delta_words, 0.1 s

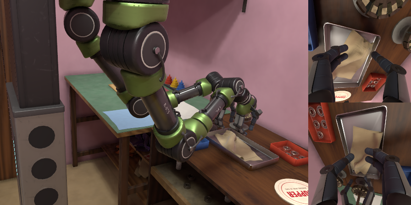R 421 516 1132, 23 97 12, -85 26 -46, 25, tips 0 -22 145, 12 20 146, -12 20 147. L 373 555 1284, 15 99 8, 78 -17 61, 55, tips 0 37 145, 12 -35 147, -12 -36 147. Base. Camera 1445, 2 35 94, 100 -6 0

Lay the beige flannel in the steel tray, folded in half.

R right 0 open 1t500501501i500500500m500499500 L left 2 up 11 near 8 tipaway 1 cw 1 tipright 2 open 1t500500500i500500500m500500500 B500500500
